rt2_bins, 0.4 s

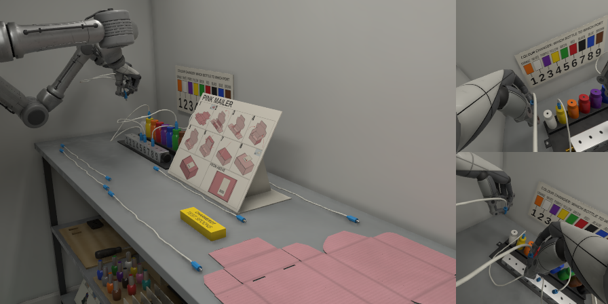R 652 151 1074, -7 24 -97, 98 19 -2, 0, tips 18 39 122, 20 61 122, 7 49 67, -11 47 60. L 727 300 1084, 19 -27 -94, -98 -1 -19, 0, tips 18 -40 122, 19 -63 123, 7 -49 68, -11 -47 60. Base. Camera -3 -1570 1361, 53 80 -28, 83 -55 -1

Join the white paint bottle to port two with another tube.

0 152 149 86 160 133 130 255 128 128 128 128 128 128 128 128 128 128 128 128 163 111 99 97 146 120 255 127 129 129 128 127 129 128 128 128 128 128 128 128 128 128
